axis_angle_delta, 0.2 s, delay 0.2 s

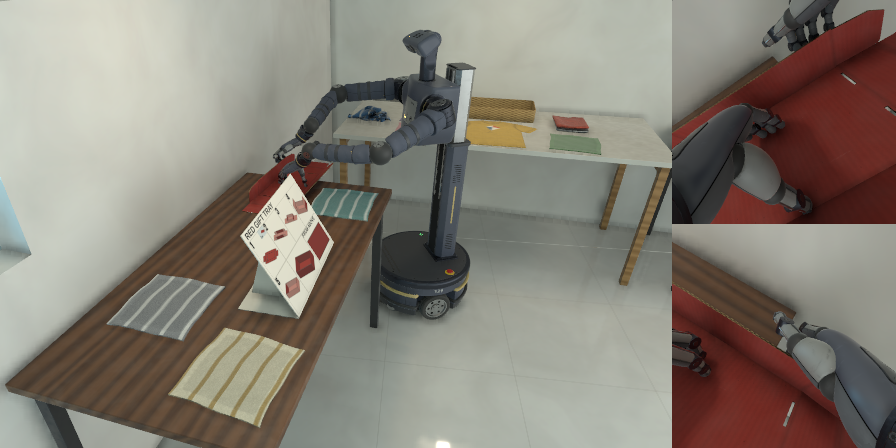R 691 -90 827, 14 24 -96, 91 -42 3, 0, tips 64 96 80, 23 80 105, 5 84 111, -13 78 106, -31 67 91. L 675 44 797, -8 -18 -98, -80 60 -4, 95, tips 15 8 124, 21 -101 125, 4 -103 125, -12 -102 121, -28 -101 104. Base. Camera 920 1997 1703, -19 -85 -50, -97 23 -1

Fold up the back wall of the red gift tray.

right position: 2.4 -1.4 -0.9; rotation: -0.46 0.87 0.17 2.1; thumb: -0.1 0.0 0.0; index: 0.0 0.0 0.0; middle: 0.0 0.0 0.1; ring: 0.0 0.0 0.0; little: 0.0 0.0 0.0
left position: -0.1 0.1 -0.9; rotation: 0.35 0.92 0.17 0.7; gripper: 7.9; thumb: 0.1 -0.4 0.1; index: 0.0 0.0 0.0; middle: -0.1 0.3 0.1; ring: 0.0 0.0 0.0; little: 0.0 0.0 0.0
base: 0.0 0.0 0.0
